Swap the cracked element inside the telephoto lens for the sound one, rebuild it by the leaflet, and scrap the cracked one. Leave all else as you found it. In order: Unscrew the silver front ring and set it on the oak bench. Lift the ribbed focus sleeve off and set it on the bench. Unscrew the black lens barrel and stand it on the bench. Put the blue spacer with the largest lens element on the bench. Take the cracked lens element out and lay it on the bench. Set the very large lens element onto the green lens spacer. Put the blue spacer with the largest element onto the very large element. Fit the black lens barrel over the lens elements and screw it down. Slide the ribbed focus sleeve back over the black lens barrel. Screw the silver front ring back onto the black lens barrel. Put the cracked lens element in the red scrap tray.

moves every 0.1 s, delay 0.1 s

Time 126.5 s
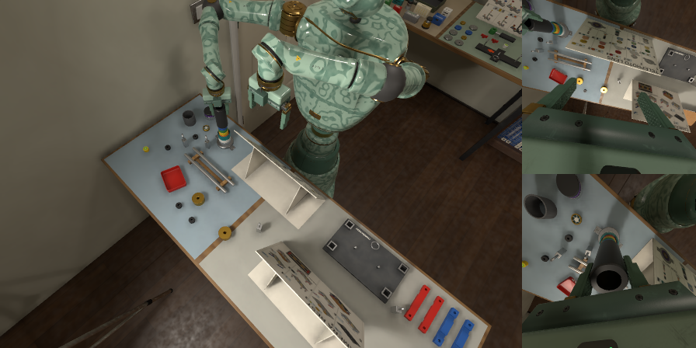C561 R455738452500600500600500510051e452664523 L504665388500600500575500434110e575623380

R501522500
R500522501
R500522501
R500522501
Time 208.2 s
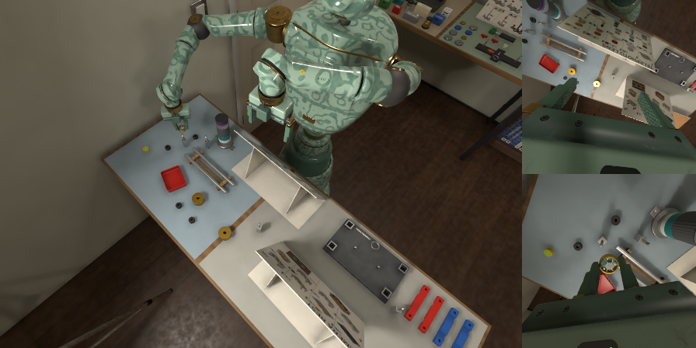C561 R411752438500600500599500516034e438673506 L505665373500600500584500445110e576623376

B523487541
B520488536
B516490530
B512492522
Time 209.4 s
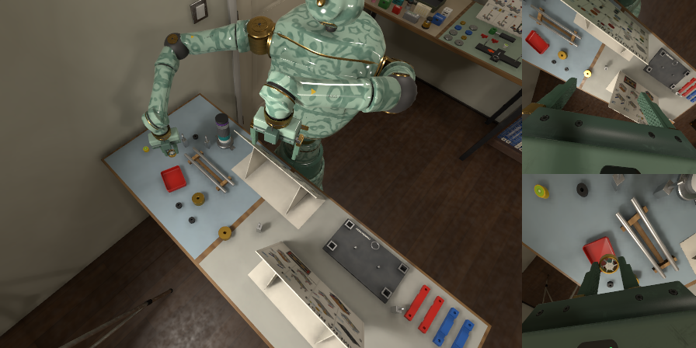C561 R406752408500600500595500531034e421673477 L508665358500600500591500459110e579623371

R499507497500502500500
R496516493500504500500
R493528487500506500500
R490536483500509501500
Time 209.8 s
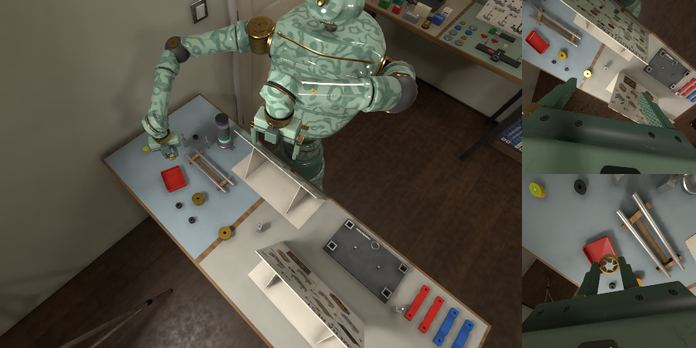C561 R405757406500600500596500527034e421675474 L509665358500600500591500459110e579623371

R490540481500510501500
R490538482499509501500
R492530486499508501500
R494520490499506501500
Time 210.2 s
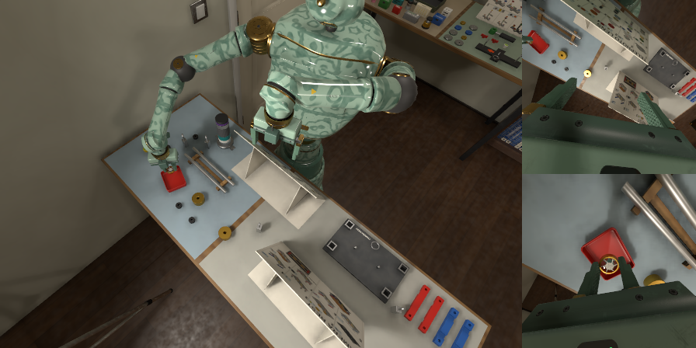C561 R401774399501600500599499513034e426685460 L509665358500600500591500459110e579623371

R497510495
R499503498
hold
hold
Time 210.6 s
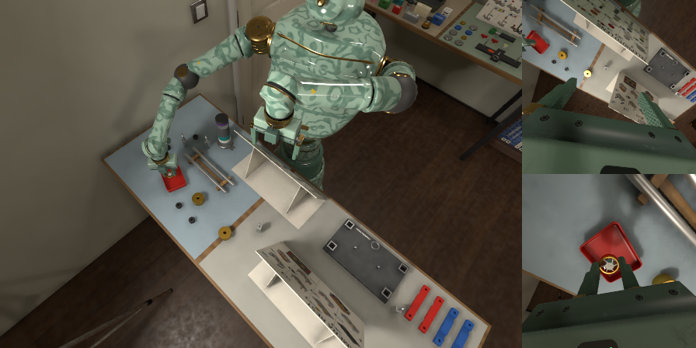C561 R400778397500600500600500510034e429689455 L509665358500600500591500459110e579623371

hold
R502506501
R504512501
R504515501
R504514501
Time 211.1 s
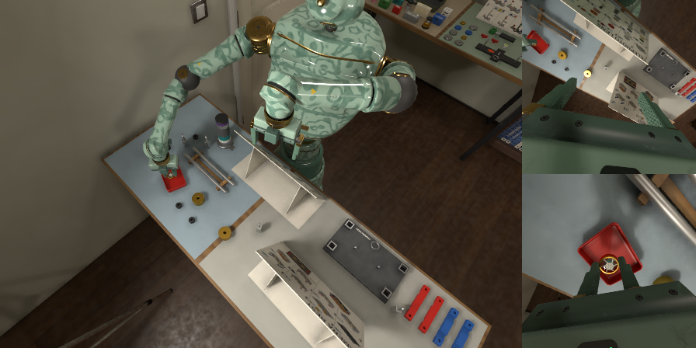C561 R400781397500600500600500510034e430691454 L509665358500600500591500459110e579623371

R502512501
R501510500
R500509500
R500507500
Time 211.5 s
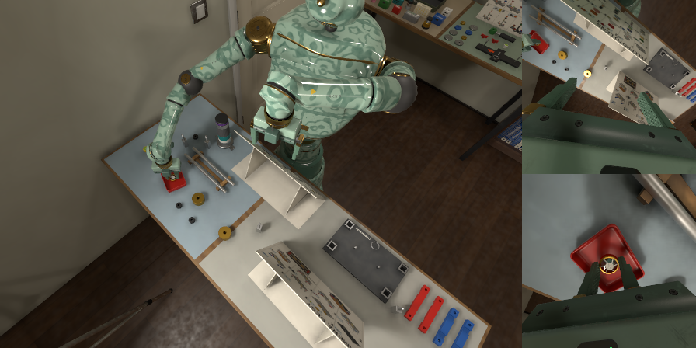C561 R401786397500600500600500510034e432694452 L509665358500600500591500459110e579623371

R500504500500500501500
hold
hold
hold
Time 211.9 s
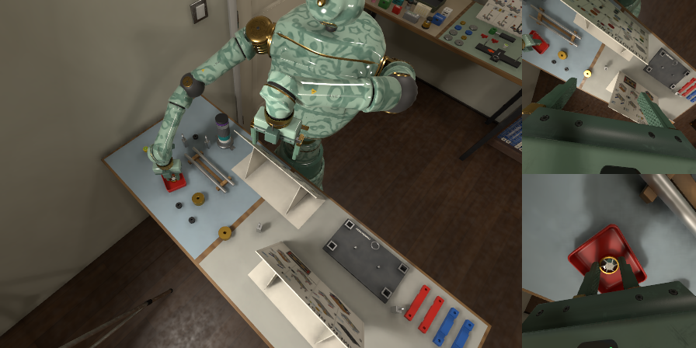C561 R401788397500600500600500510034e434696451 L509665358500600500591500459110e579623371

R500500501500500500512
hold
hold
R501500500
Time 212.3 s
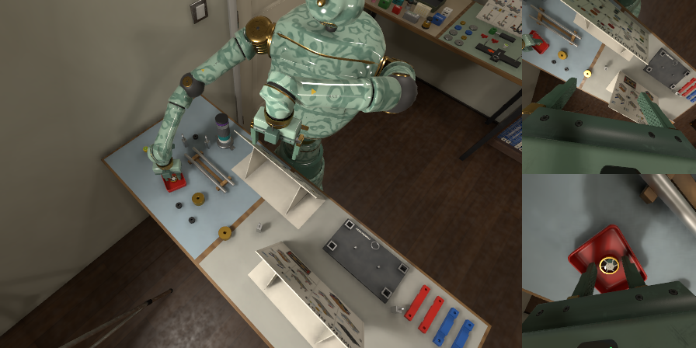C561 R401788397500600500600500510046e434696451 L509665358500600500591500459110e579623371

R501498500
R501490500
R500479501500500500540
R500465501500500499540e484475514
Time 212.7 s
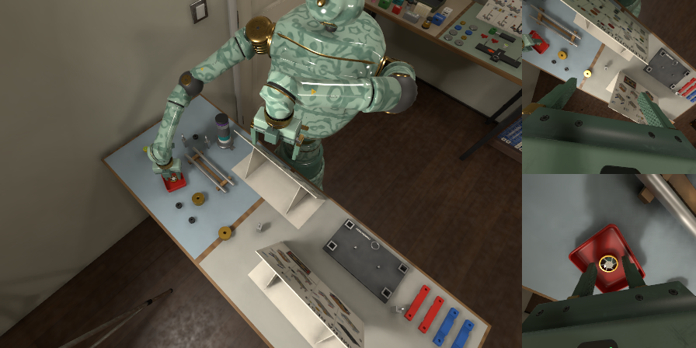C561 R401786397499600500600501510046e433695452 L509665358500600500591500459110e579623371

R501453501500500499540
R502448500500500500529
R501450500
R501460500
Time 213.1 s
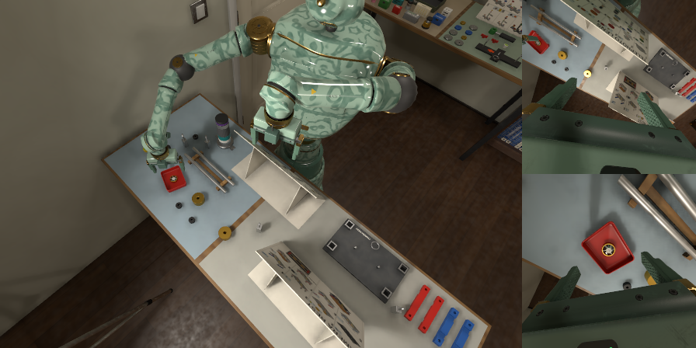C561 R401766397499600499599501510110e426683460 L509665358500600500591500459110e579623371

R501472500
R500485500
hold
hold
